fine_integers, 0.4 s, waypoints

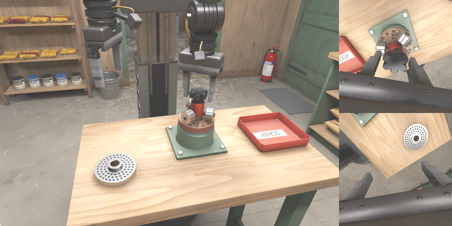R 457 -248 242, 0 0 -100, 90 -43 0, 110. L 487 -11 167, 0 0 -100, -65 -76 0, 61. Base. Camera 1030 -253 462, -82 24 -52, 27 96 1
45676,-24814,24150,-26564,-16734,-44,11000,48693,-1110,16714,29466,-10853,31,6136,0,0,0

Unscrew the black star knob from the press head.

45647,-24847,24175,-26564,-16733,-51,11000,48605,-1083,16656,22104,-22295,16,6136,-12,0,0
